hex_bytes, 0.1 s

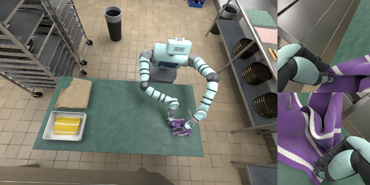R 356 1133 259, -1 100 -7, -15 -7 -99, 0, tips 12 30 105, 19 40 105, 3 43 106. L 431 1040 164, -26 93 -27, 64 37 67, 0, tips 12 -33 106, 19 -40 105, 5 -41 107. Base. Camera 1147, 6 90 43, 100 -7 0

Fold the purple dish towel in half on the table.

8008087E9800800800FFF800800800800800800800800800800800800800800800FFF800800800800800800800800800800800800
